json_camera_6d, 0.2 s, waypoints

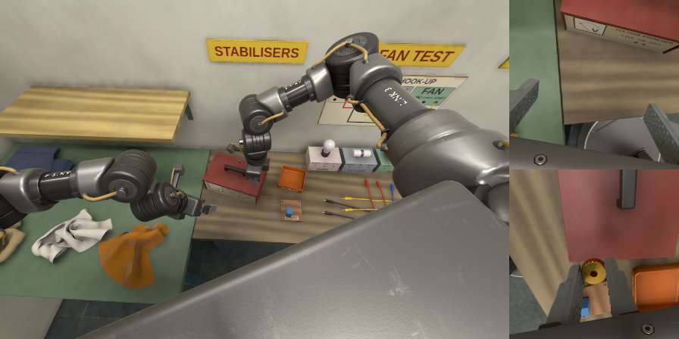R 2 31 732, -1 55 84, 15 -83 54, 23. L -185 104 639, 14 17 98, 94 27 -18, 110. Base. Head -22 57. Camera 792, 0 -55 -83
{"right": {"position": [0.002, 0.031, 0.732], "rotation": [-0.988, -0.131, 0.075, 0.151, -0.826, 0.543], "gripper": 0.023}, "left": {"position": [-0.185, 0.104, 0.639], "rotation": [0.297, -0.947, 0.120, 0.945, 0.273, -0.181], "gripper": 0.110}, "base": [0.000, 0.000, 0.000], "head": [-0.376, 0.986]}

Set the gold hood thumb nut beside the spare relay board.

{"right": {"position": [0.029, 0.074, 0.713], "rotation": [-0.950, -0.260, 0.173, 0.312, -0.790, 0.527], "gripper": 0.000}, "left": {"position": [-0.161, 0.072, 0.663], "rotation": [0.298, -0.947, 0.120, 0.945, 0.274, -0.179], "gripper": 0.110}, "base": [0.000, 0.000, 0.000], "head": [-0.376, 0.986]}
